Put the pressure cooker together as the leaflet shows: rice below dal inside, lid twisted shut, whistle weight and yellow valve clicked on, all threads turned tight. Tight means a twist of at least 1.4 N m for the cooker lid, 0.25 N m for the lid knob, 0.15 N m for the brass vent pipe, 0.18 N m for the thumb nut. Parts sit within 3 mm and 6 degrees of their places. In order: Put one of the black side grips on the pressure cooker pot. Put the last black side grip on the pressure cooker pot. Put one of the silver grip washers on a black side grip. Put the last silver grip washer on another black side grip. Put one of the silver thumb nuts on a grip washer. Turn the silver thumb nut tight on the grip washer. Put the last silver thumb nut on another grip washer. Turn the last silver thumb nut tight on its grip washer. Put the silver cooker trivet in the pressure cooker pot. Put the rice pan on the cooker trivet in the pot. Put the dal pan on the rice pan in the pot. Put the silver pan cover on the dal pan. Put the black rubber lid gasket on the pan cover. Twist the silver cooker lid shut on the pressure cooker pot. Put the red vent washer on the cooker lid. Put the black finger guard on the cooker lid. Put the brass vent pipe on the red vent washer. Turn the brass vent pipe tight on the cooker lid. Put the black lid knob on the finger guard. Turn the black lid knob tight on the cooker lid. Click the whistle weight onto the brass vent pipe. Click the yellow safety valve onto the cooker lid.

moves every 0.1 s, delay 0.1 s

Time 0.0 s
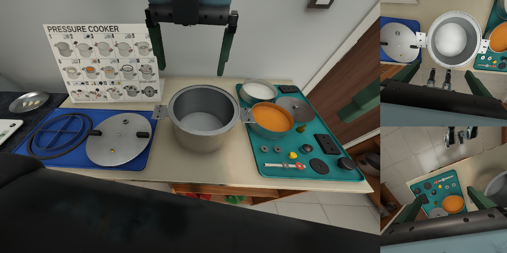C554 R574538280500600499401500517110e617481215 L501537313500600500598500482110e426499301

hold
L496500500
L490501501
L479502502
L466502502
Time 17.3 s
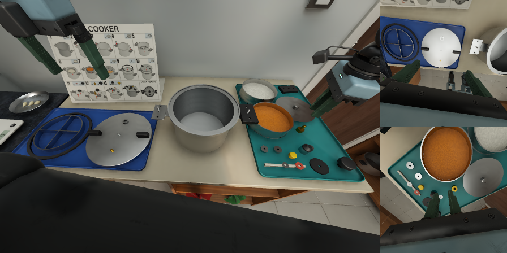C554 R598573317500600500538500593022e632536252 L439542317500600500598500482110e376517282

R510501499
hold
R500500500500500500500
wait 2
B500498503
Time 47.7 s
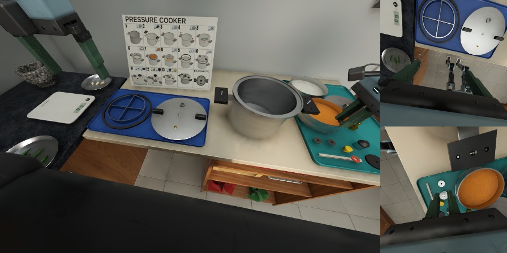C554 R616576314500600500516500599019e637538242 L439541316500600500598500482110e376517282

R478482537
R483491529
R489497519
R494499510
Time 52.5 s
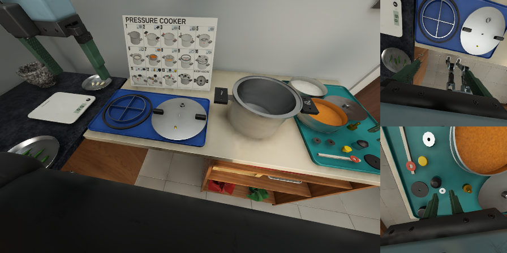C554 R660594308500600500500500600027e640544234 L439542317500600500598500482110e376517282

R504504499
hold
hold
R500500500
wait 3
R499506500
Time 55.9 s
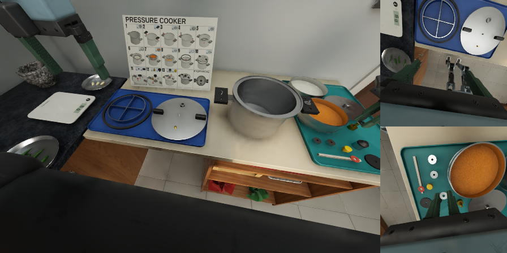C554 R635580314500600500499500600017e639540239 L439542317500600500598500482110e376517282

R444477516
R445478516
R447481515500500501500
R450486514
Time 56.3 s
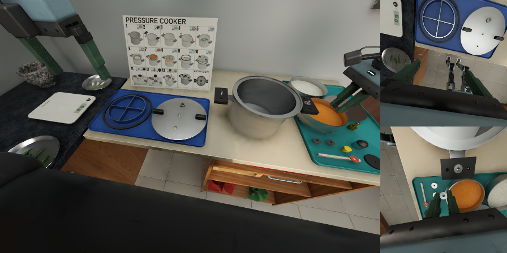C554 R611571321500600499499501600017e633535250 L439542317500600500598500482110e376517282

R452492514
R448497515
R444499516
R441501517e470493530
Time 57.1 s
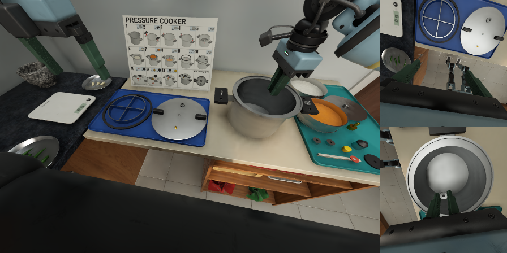C554 R564567335500600499499501600017e609531276 L439542317500600500598500482110e376517282

R443500517
R450500515
R461500511
R476502507
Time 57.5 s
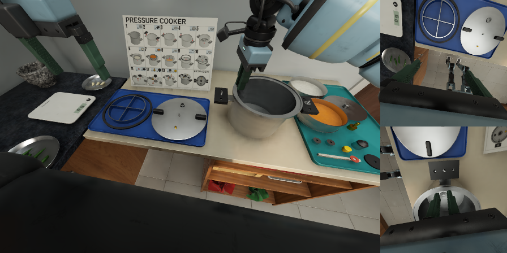C554 R540567342500600499499501600017e590529286 L439542317500600500598500482110e376517282

R487503504
R494502502
R497501501
hold
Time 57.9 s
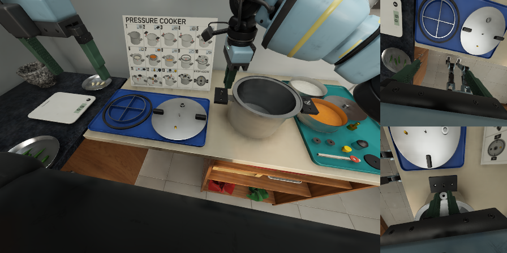C554 R532567344500600500499500600017e583529288 L439542317500600500598500482110e376517282

hold
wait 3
R497506501
R494512501
R493514501
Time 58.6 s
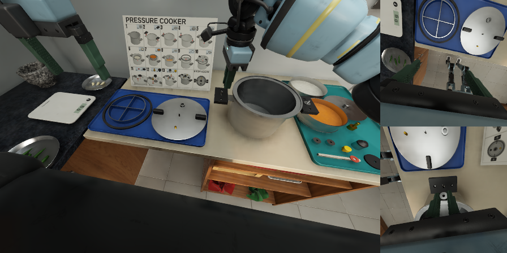C554 R532568344500600500499500600017e583530289 L439542317500600500598500482110e376517282

R495512501
R498510501
R499508500
R500506500
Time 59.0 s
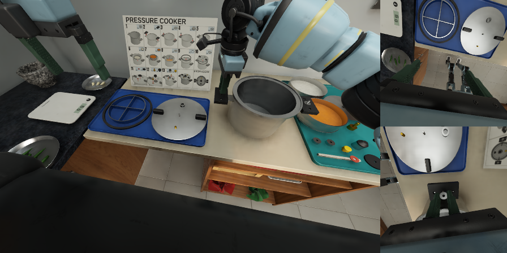C554 R529574344500600500499500600017e582533289 L439542317500600500598500482110e376517282

hold
hold
R500501500
hold
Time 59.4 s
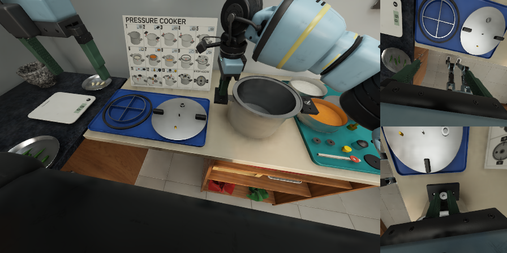C554 R529575344500600500499500600017e582533289 L439542317500600500598500482110e376517282

hold
R500502500
R500505500
R500506500
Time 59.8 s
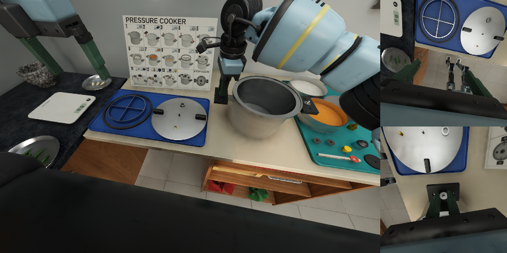C554 R529576344500600500499500600017e582534289 L439542317500600500598500482110e376517282

R500503500500500500510
R500501500
hold
hold
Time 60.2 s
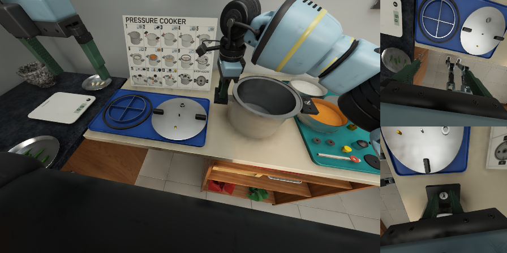C554 R529577344500600500499500600027e582535289 L439542317500600500598500482110e376517282

hold
hold
R500492500
R500484500500500500506
R501477499
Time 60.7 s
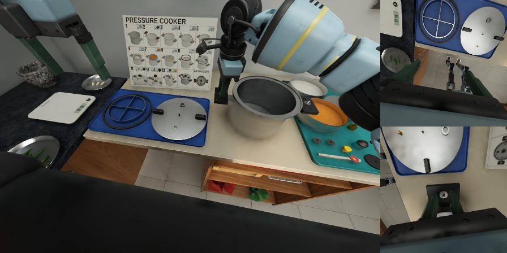C554 R529575344500600500499500600027e582534289 L439542317500600500598500482110e376517282

R504476498
R514482495
R526492490
R541498483
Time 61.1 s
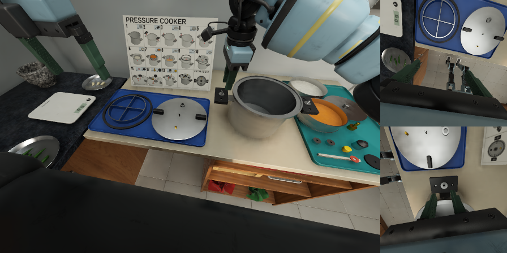C554 R534567343500600500499500600033e584529288 L439542317500600500598500482110e376517282

R553500479500499500500
R558501477
R559500476499499500500e549501470
R559500476e547493464
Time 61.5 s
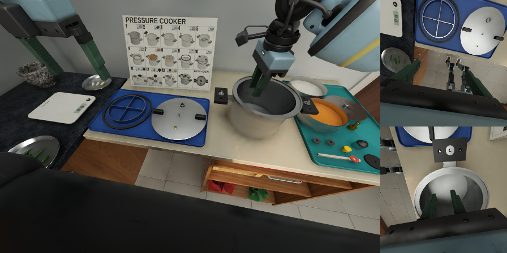C554 R556567334500600501498499600033e603531280 L439542317500600500598500482110e376517282

R558500476e543493461
R557498477500499500500
R554501478
R547506481499499499500
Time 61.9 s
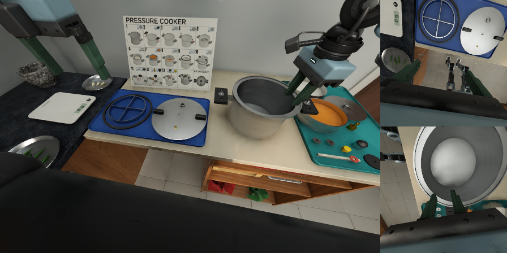C554 R581567324499600500497500600033e622530264 L439542317500600500598500482110e376517282

R542509484
R544517483
R548525480
R545536481500499500500
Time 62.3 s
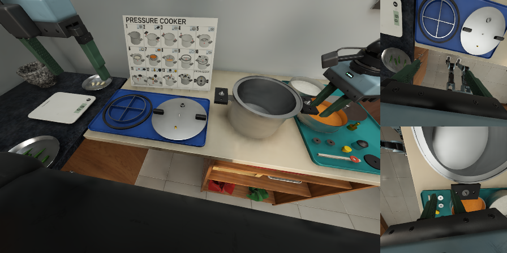C554 R600572316500600500496500600033e633534251 L439542317500600500598500482110e376517282

R537544485
R526542490
R517533493
R510522496
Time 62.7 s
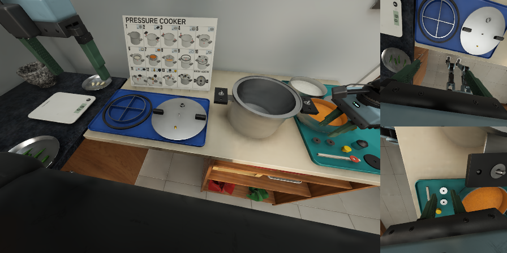C554 R614589310500600500495500600033e639541238 L439542317500600500598500482110e376517282

R506513497
R503506499
R501503500
hold
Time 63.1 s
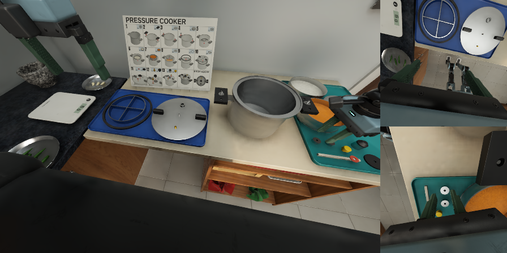C554 R617594309500600500495500600033e640543236 L439542317500600500598500482110e376517282

R500500500
Re500496501
hold
hold
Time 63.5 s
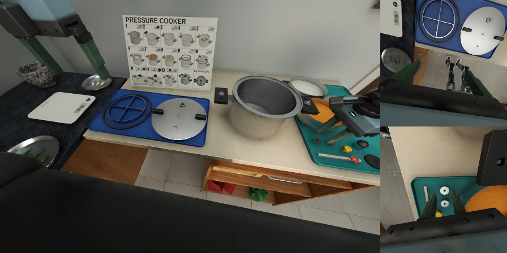C554 R617594309500600500495500600033e640542235 L439542317500600500598500482110e376517282

hold
hold
hold
R501506501
R502512501500501500500
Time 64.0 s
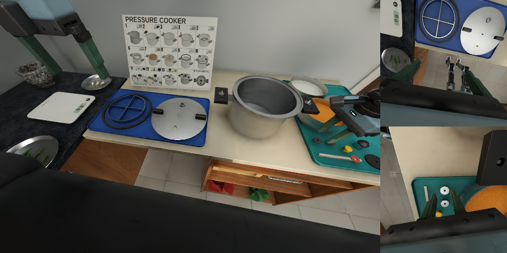C554 R617594309500600500495500600033e640542235 L439541316500600500598500482110e376517282

R502519501500502500500
R501521501500502500500
R501517501
R500511501500501500500
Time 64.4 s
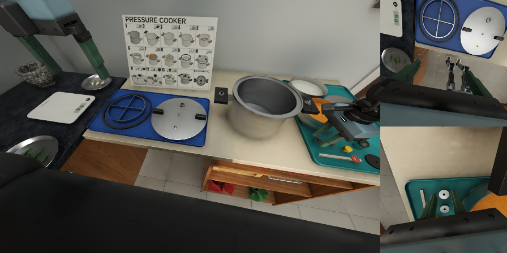C554 R617602309500600500498500600033e640544236 L439542316500600500598500482110e376517282

R500506500
R500503500
hold
hold
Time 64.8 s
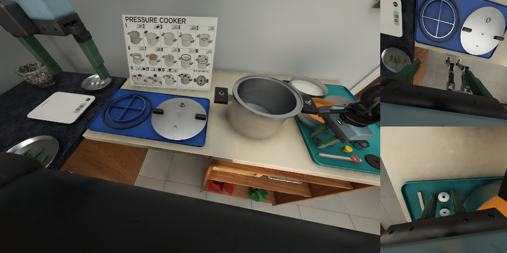C554 R618604310500600500499500600033e640545236 L439542316500600500598500482110e376517282

hold
R500500500500500500467
hold
hold
hold
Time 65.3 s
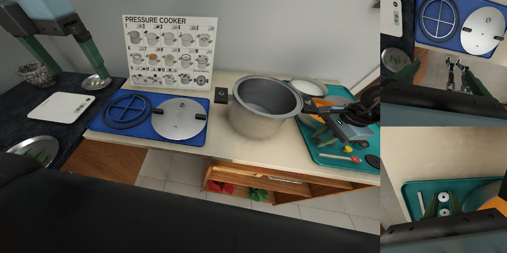C554 R618604310500600500499500600024e640545236 L439542316500600500598500482110e376517282

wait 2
R500493500
R499483500
R497466501500499500500
R495452502500497500500
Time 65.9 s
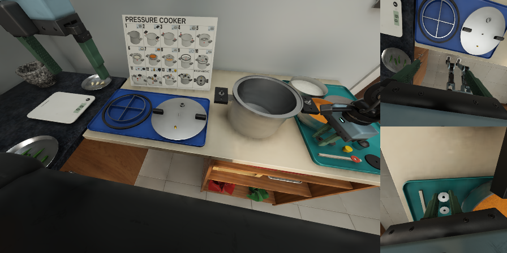C554 R617601309500600500499500600024e640544236 L439542316500600500598500482110e376517282

R489444505500494500500
R482443508500491499500e493479516
R471450513500486499500e488477525
R461461517499480500500
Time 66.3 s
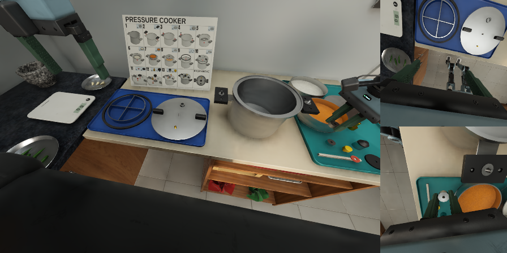C554 R613579312500600500490500599024e638538240 L439542317500600500598500482110e376517282

R452474521499475500500
R447484523500473500500
R442492525500471500500
R441498525500470500500
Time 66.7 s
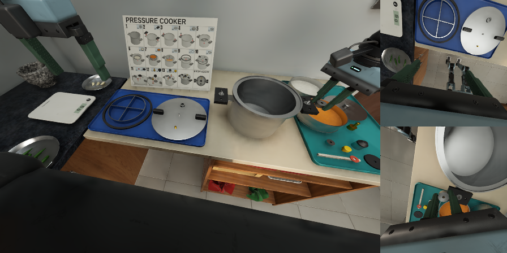C554 R593566320500600500457500590024e629532255 L439542317500600500598500482110e376517282

R441501525500470500500
R441501525500470500500e461493536
R440500526500469500500
R440499526501470500500
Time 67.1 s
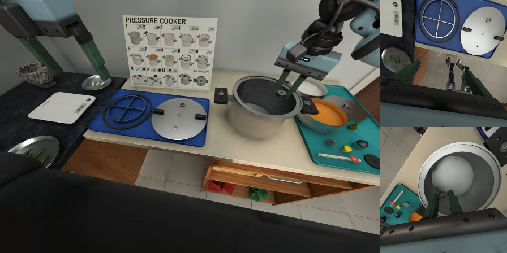C554 R568566331500600499422501562024e614529272 L439542317500600500598500482110e376517282

R441500525501470500500
R443501524500471500500
R451500521500475500500
R461500517501480500500
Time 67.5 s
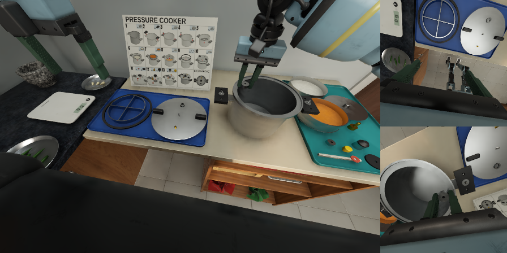C554 R543566341500600499403501523024e592528285 L439542317500600500598500482110e376517282

R475501511501486500500
R486502506501492500500
R494502503
R498502502500499500500
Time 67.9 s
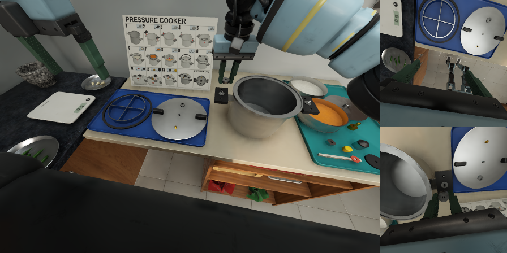C554 R530566346500600500400500500024e579528289 L439542317500600500598500482110e376517282

R499501501
hold
hold
hold
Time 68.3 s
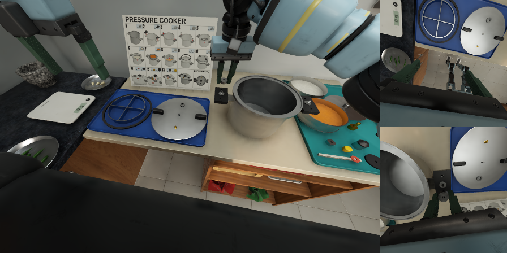C554 R530566347500600500400500499024e578528289 L439542317500600500598500482110e376517282

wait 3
R500505496
R500511493500500501500
R501514493
R501513495
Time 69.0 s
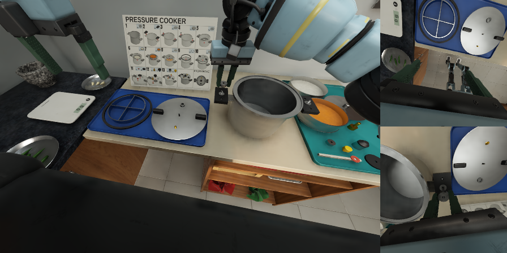C554 R530570345500600500400500499024e580529289 L439542317500600500598500482110e376517282

R500510497
R500508499
R500505500
R500503500
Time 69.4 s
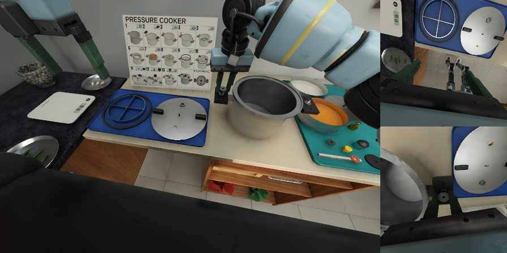C554 R530574344500600500400500499024e582532289 L439542317500600500598500482110e376517282

hold
hold
hold
R500502500
R500504500500503500500
